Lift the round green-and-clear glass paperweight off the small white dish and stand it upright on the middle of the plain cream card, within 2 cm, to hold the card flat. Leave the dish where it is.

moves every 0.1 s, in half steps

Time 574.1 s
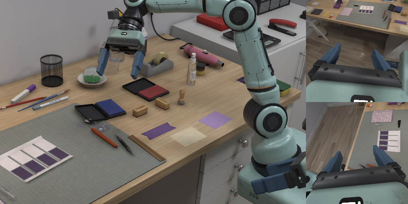C529 R485657567481565427408513536094e569615593 L568662464423557530550522584094e673616489

hold
R498502507500502500500
R496504518500506500500
R492508538501516502500
R487512558501524502500
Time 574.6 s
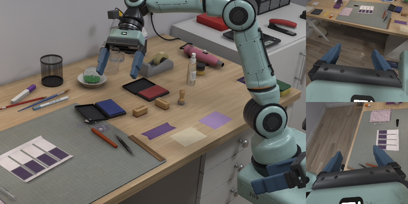C529 R485658569479565427408513538094e570615593 L568662464423557530550522584094e673616489

R482518579501534504500
R479522597501540504500
R477526606501544504500
R475528613503546503500
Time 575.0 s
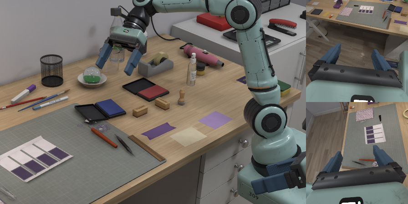C529 R481661583463565433418511556094e572615594 L568662464423557530550522584094e673616489

R475530613503546503500
R475532613503546503500
R475532613503546503500
R475532613502546501500
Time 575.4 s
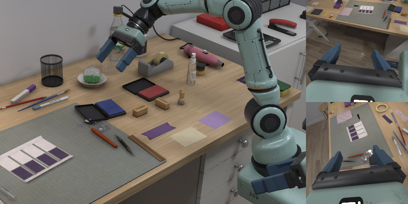C529 R476667605443565449439508579094e571615594 L568662464423557530550522584094e673616489

R477532612504546501500
R477534612504546501500
R477536612505548503500
R477538612505548503500
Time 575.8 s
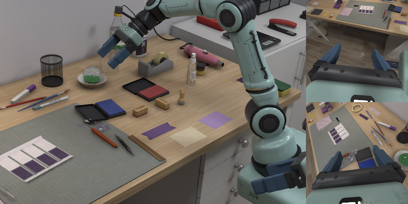C529 R472673625431565468463506593094e566617594 L568662464423557530550522584094e673616489

R478538610505548503500
R478538610504546501500
R478540610504546501500
R478542610504546501500
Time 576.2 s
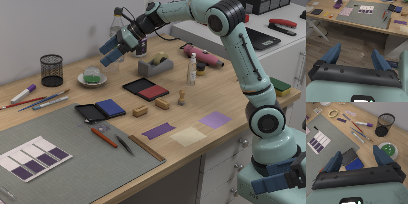C529 R468679644425565491491503599094e558621594 L568662464423557530550522584094e673616489

R479544612504546501500
R479546612504546501500
R480548607504540501500
R479548599504530501500
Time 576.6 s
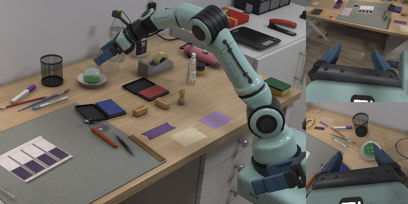C529 R464688664425565513518501598094e548628596 L568662464423557530550522584094e673616489

R482540579502520499500
R487530558
R492518531
hold
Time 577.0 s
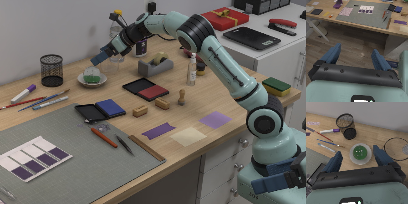C529 R462693675427565520526500596094e540636600 L568662464423557530550522584094e673616489

hold
R500500500
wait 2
R498504501
R494514502
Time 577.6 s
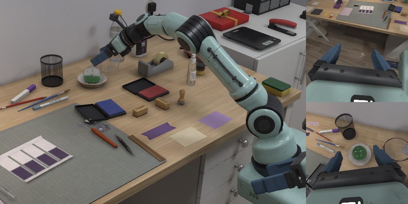C529 R462694676427565520526500597094e540637601 L568662464423557530550522584094e673616489

R487530506
R482544509
R476556511
R474562509501500502500
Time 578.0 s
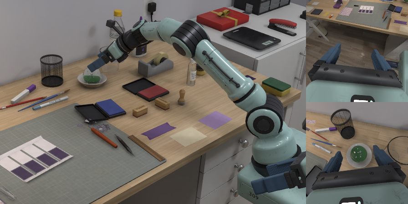C529 R458702677427565520526500597094e536641602 L568662464423557530550522584094e673616489

R475560509
R479550508
R485538506
R488528503
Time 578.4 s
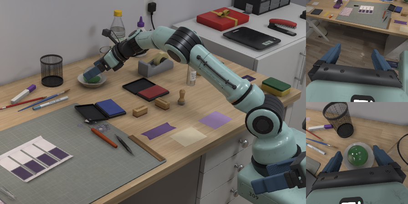C529 R455711679426565520526500597094e533648605 L568662464423557530550522584094e673616489

R492518502
R496508501
hold
R500500500502500499460
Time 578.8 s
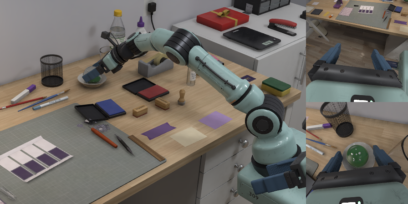C529 R454712679426564520526500597094e532649606 L568662464423557530550522584094e673616489

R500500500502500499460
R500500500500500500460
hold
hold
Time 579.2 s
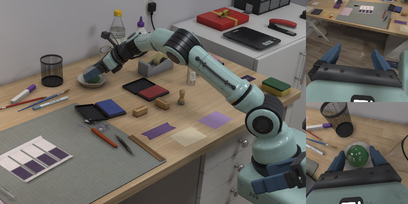C529 R454712679426564520526500597074e532649605 L568662464423557530550522584094e673616489

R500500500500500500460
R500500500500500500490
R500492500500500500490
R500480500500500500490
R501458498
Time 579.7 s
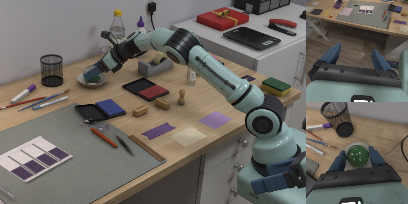C529 R454711679426565520526500597069e532649605 L568662464423557530550522584094e673616489

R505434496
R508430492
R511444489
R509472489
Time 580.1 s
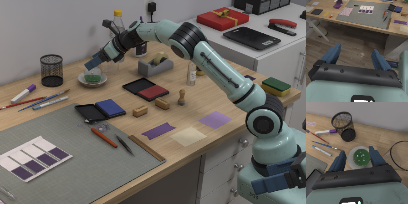C529 R455700677426564520526500597070e535644603 L568662464423557530550522584094e673616489

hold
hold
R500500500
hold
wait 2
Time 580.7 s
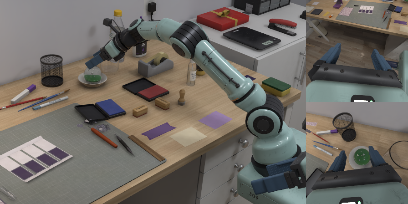C529 R456699677426564520526500597069e536642603 L568662464423557530550522584094e673616489

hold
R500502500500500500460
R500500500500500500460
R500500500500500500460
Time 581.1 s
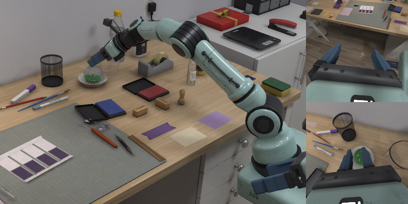C529 R456699677426564520526500597019e536642603 L568662464423557530550522584094e673616489

R500500500500500500481
R500500500500500500540
R500500500500500500540
R500500500500500500540
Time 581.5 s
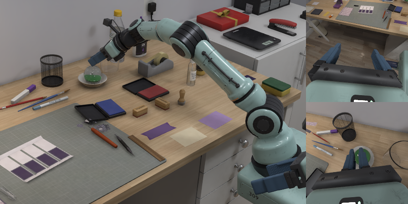C529 R456699677426564520526500597030e536642603 L568662464423557530550522584094e673616489

R500500500500500500540
R500500500500500500540
R500500500500500500525
hold
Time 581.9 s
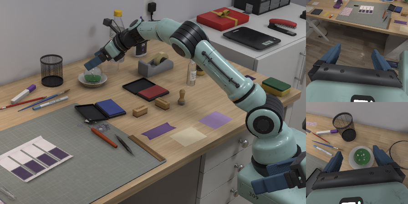C529 R456699677426564520526500597094e536642603 L568662464423557530550522584094e673616489

hold
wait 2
R496506507
R494514514
R493534519
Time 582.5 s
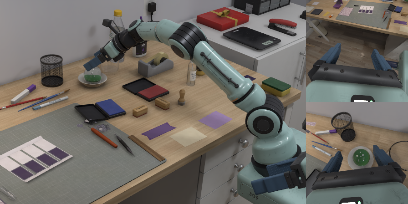C529 R455701678426564520526500597094e535643604 L568662464423557530550522584094e673616489

R495548518
R497556511
R498548507
R499538502
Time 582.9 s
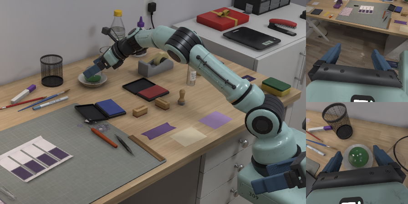C529 R454709680426564520526500597094e533648606 L568662464423557530550522584094e673616489

R500528500
R500518500
R500508500499500498500
R500502500
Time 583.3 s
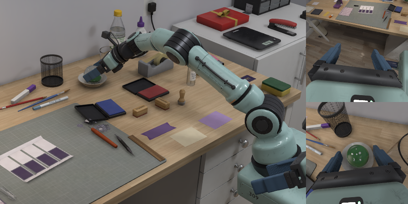C529 R454712680427565520526500597094e532650607 L568662464423557530550522584094e673616489

hold
hold
R500500500500500500460
R500500500500500500460
R500500500500500500460
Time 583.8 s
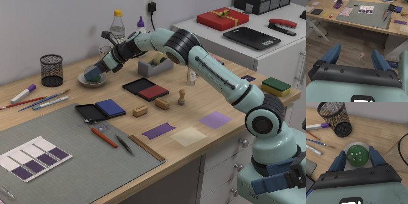C529 R454713680427565520526500597069e532650607 L568662464423557530550522584094e673616489

R500500500500500500490
R500498500500500500490
R500488500500500500490
R500472500
R503446497
R505430495
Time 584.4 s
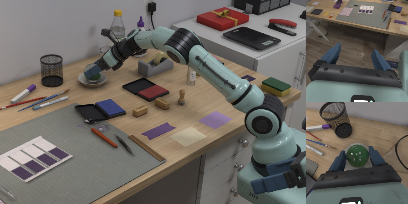C529 R454709680427565520526500597069e533649606 L568662464423557530550522584094e673616489

R510432491
R509450489
R508472492e506484486
hold
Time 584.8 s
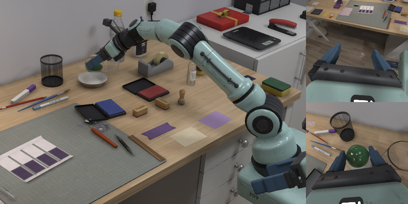C529 R456700679427565520526500597069e535643604 L568662464423557530550522584094e673616489

hold
hold
R502498499
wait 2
R508496492501496502500
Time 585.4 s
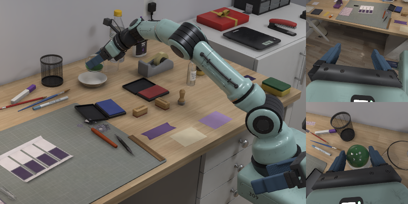C529 R456700679427565520526500597069e535643604 L568662464423557530550522584094e673616489

R519494480501492502500
R538490463501484502500
R551488445500476500500
R569488427500466500500
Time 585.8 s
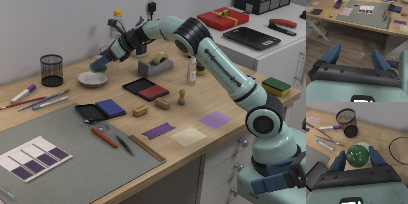C529 R461699673425565514518500598069e539638602 L568662464423557530550522584094e673616489

R580488412500460500500
R590490405500456500500
R591490401500454500500
R593492402500454500500
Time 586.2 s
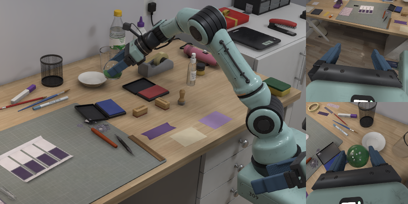C529 R476697658424565496494499600069e549627599 L568662464423557530550522584094e673616489

R593492400500454500500
R595494401500454500500
R595494401499454498500
R595498401499454498500
